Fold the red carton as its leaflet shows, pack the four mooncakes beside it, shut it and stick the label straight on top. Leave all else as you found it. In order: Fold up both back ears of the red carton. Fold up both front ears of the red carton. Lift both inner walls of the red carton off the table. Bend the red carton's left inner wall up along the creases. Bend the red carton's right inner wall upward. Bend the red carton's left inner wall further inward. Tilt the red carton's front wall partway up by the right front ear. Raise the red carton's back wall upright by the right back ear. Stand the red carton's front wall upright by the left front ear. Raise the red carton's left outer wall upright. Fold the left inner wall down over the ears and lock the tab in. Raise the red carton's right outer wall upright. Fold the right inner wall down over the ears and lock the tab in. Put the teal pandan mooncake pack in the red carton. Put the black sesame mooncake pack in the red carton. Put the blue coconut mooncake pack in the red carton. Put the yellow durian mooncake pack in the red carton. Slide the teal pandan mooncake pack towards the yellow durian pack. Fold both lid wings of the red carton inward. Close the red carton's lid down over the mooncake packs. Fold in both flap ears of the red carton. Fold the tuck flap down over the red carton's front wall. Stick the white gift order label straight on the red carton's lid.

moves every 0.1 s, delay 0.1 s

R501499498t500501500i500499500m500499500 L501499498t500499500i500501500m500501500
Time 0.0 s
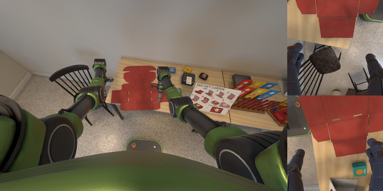C564 R533720362500600500507500600126t500425646i512574647m488574647e547635298 L419715375500600500493500400126t500575645i512426647m488426647e434630312

R503498501501505500500t500509500i500491500m500491500 L504499501502496500500t500491500i500509500m500509500
R507497505502512500500t500512500i500488500m500488500 L508499507505489501500t500488500i500512500m500512500
R511495509504518500500t500511500i500489500m500489500 L512498511508482502500t500489500i500511500m500511500
R514494511504521500500t500510499i500490499m500490499 L515498513509479502500t500489500i500511500m500511500
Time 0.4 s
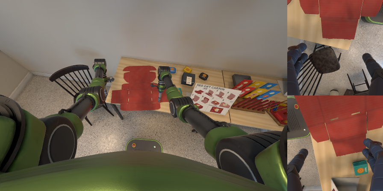C564 R535720363500600501515499599112t500435646i512564647m488564647e547635298 L420715377499600503500503400113t500566646i512436647m488436647e434630311

R515493511504522500500t500511500i500489500m500489500 L516498512508478501500t500489500i500511500m500511500
R515493510504523500500t500511500i500489500m500489500 L517497511508478500500t500489500i500511500m500511500
R514493509503523501500t500512500i500488500m500488500 L516497510507478500500t500489500i500511500m500511500
R513493508503522501500t500511500i500489500m500489500 L516496509506477499500t500489500i500511500m500511500
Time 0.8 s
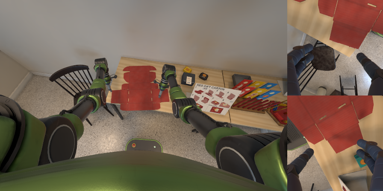C564 R539718367501600506540494592088t500447646i512552647m488552647e551636297 L425715381496599512526513404088t500553646i512448647m488448647e435632309

R513492508502522501500t500511500i500489500m500489500 L517495508505477498500t500489500i500511500m500511500
R513491507502522501500t500511500i500488500m500488500 L517495507504477498500t500489500i500511500m500511500
R514491507501523502500t500512500i500488500m500488500 L518494505503478497500t500489500i500512500m500512500
R514490506501523503500t500512500i500488500m500488500 L519493504503477497500t500488500i500512500m500512500
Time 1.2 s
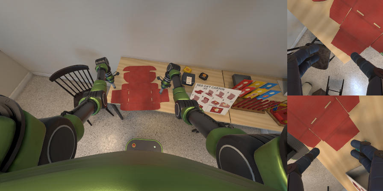C564 R544715371502600508563493578062t500460646i512538647m488538647e554638296 L431713385493599516551517416063t500541646i512460647m488460647e437634307

R514490505500522503500t500512500i500488500m500488500 L520493502502477496500t500488500i500512500m500512500
R512489504499522504500t500513500i500488500m500488500 L521492501501477495500t500487500i500513500m500513500
R512489503499522504500t500504499i500497499m500497499 L521491500499478494500t500497499i500502499m500502499
R511489503499522504500t500509497i500493498m500493498 L521491499498478493500t500492497i500507498m500507498
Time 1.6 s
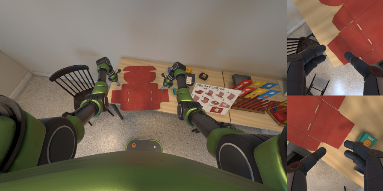C564 R548712373500600507581496558034t500474646i512525647m488525647e557639294 L438711386494599516573515433035t500526646i512474647m488474647e438636305

R512489503498522504500t500502499i500498499m500498499 L522491498497478493500t500498499i500502499m500502499
R511488502498521505500t500508498i500493499m500493499 L523490496497478492500t500491498i500507499m500507499
R511487502497521506500t500500501i500498501m500498501 L525488495496479491500t500488497i500509498m500509498
R510486501497521506500t500502500i500498500m500498500 L525487494495480491500t500501501i500499501m500499501
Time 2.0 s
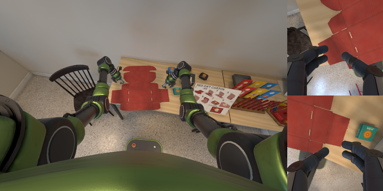C564 R552708374496600505594502535023t500480644i512520645m488520645e561640292 L445708386498599511589507454025t500521644i512479646m488479646e439638302

R510485501496521507500t500507498i500494499m500494499 L526486493494480490500t500497500i500503500m500503500
R509485500496521507500t500501500i500499500m500499500 L527485493493481490500t500506503i500497502m500497502
R509485499496520508500t500497502i500501501m500501501 L527485492492481489500
R509485499496520508500 L528485491491481489500
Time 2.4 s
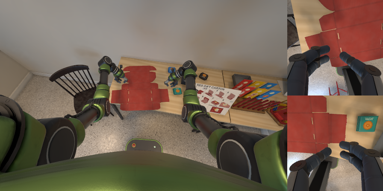C564 R555704375489599502599511510017t500483643i512517645m488517645e563641291 L455703384508600504597493476021t500519645i512481646m488481646e440640299

R507488499497516506500 L522488492493485491500
R504492500t500499500 L513492495
Ri500501500m500501500
hold
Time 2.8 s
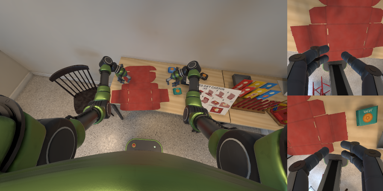C564 R557700375483598501598517493024t500479646i512520647m488520647e565642289 L461700382517599499598483493025t500521646i512480647m488480647e441642297

hold
hold
hold
R500499498
R500499497 L500498497
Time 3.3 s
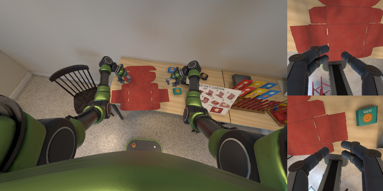C564 R557700375483599501598517493025t500479645i512520647m488520647e565642288 L462700382517599499598483493025t500521646i512480647m488480647e441642297

hold
hold
R500499498
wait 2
B501500501
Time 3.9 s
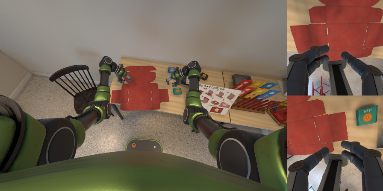C564 R557700375483599501598517493025t500479645i512520647m488520647e565642288 L462700381517599499598483493025t500521646i512480647m488480647e441642297

B508502505
B519504511
B532507518
B540509523
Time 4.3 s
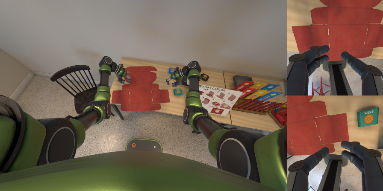C563 R557699376483598502598517493025t500479645i512520647m488520647e565642291 L461699383517599499598483493025t500521646i512480647m488480647e440642299

B543510525
B540509523
B532508519
B521505512
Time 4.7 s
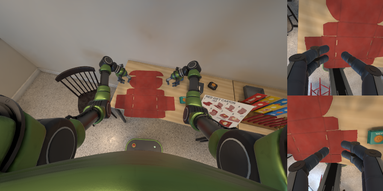C564 R557701374483599500598517493025t500479645i512520647m488520647e566642287 L462700381517599498598483493025t500521646i512480647m488480647e441642295

hold
hold
hold
hold
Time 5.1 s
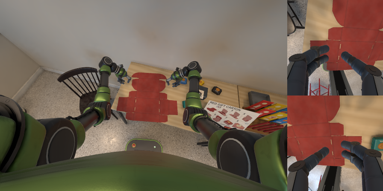C564 R557700373483599501598517493025t500479645i512520647m488520647e566643285 L462700380517599499598483493025t500521646i512479647m488479647e442643294

hold
hold
hold
L499499498
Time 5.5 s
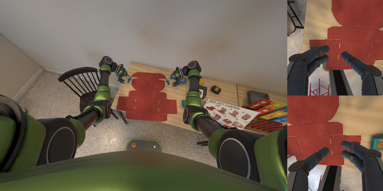C564 R557700375483598501598517493025t500479645i512520647m488520647e565642289 L461700382517599499598483493025t500521646i512479647m488479647e441642297

hold
hold
hold
hold
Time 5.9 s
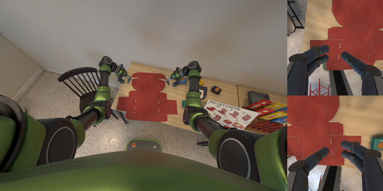C564 R557700374483599501598517493025t500479645i512520647m488520647e565642288 L462700381517599499598483493025t500521646i512479647m488479647e441642296

hold
R500502500 L500502500
R500507498e500507502 L500507498e500507502
R500515497e500516501 L500515497e500516501
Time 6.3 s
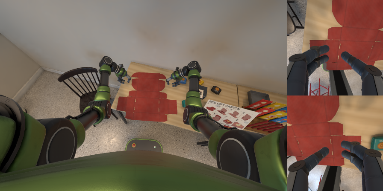C564 R557700375483599501598517493025t500479645i512520647m488520647e565642288 L462700381517599499598483493025t500521646i512479647m488479647e441642297

R500524497e500523502 L500524497e500523502
R500530499e500524503 L500530499e500524503
R500531500e501524504 L500531500e500524504
R500529500e500525503 L500529500e500525503
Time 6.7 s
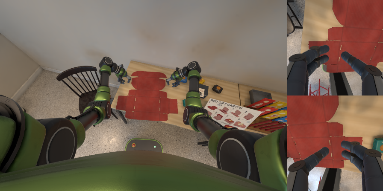C564 R557701374483599501598517493025t500479645i512520647m488520647e565642288 L462701381517599499598483493025t500521646i512479647m488479647e441642297

R500525499e500526502 L500525499e500526502
R500525498e500526502 L500525498e500526502
R499525498e500525502 L500525498e500525502
R500525499e500524503 L500525499e500524503
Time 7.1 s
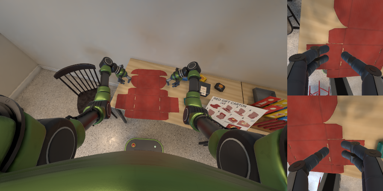C564 R557701374483599501598517493025t500479645i512520647m488520647e565642288 L462701381517599499598483493025t500521646i512479647m488479647e441642296

R500524499e500524503 L500524499e500524503
R500524500e500524503 L500524499e500524503
R500523499e500525502 L500523499e500525502
R500520499e500525502 L500520499e500525502
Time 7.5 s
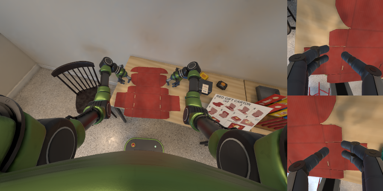C564 R557701375483599501598517493025t500479645i512520647m488520647e565642288 L462701381517599499598483493025t500521646i512479647m488479647e441642297

R500512498e500519501 L500513499e500519502
hold
hold
R500500499
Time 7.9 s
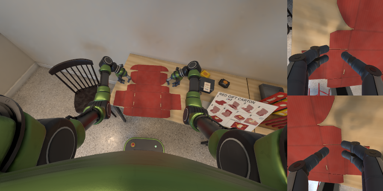C564 R557699374483599501598517493025t500479645i512520647m488520647e565642288 L462700381517599499598483493025t500521646i512479647m488479647e441642297

hold
hold
hold
R499519499 L500518499
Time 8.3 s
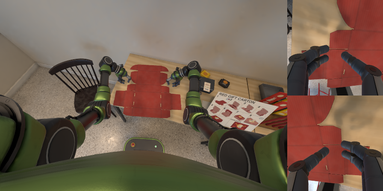C564 R557700375483599501598517493025t500479645i512520647m488520647e565642288 L462700381517599499598483493025t500521646i512479647m488479647e441642297

R499537499 L501537499
R498549499 L502549499
R499546500 L502546499
R498537500 L502537499
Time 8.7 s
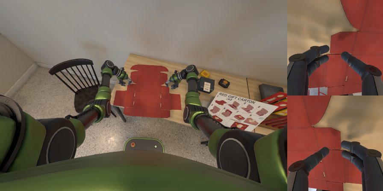C564 R557712375483598501598517493025t500479645i512520647m488520647e566641290 L462712381517599498598483493025t500521646i512479647m488479647e441641299

R498529498 L502528498
R498516498 L502517498
R499507498
hold
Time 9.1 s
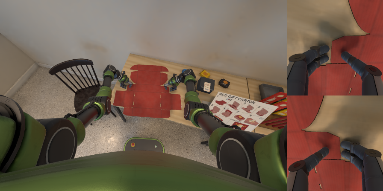C564 R556721375483599501598517493024t500479645i512520646m488520646e566639293 L463721381517599499598483493024t500521646i512480646m488480647e441639302

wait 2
L501501499
R498501498i500502501 L501500499
R495501499m500502501 L505500499
R492501499 L508500498500500499500
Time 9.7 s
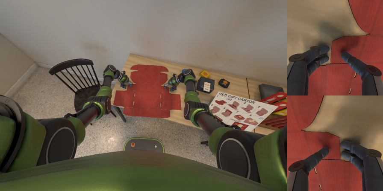C564 R556721375483599501598517493024t500479645i512520646m488520646e566639294 L463721382517599499598483493024t500521646i512480646m488480646e441639303

R489501499 L511500498
R488501499i500501501m500501501 L511500497
R490501498 L508500498
hold
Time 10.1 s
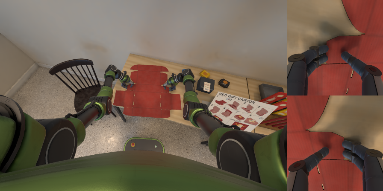C564 R554720376484599501598516493028t500479645i512524647m488524647e565639294 L466720382517599499598483493027t500521646i512477647m488477647e442639302

R495500498i500496500m500496500 L503499498
R496498498i500494499m500494499 L503496498i500505499m500505499
R496494498i500492499m500493499 L503493498i500506499m500506499
R497491498i500491498m500492498 L503490498m500506499
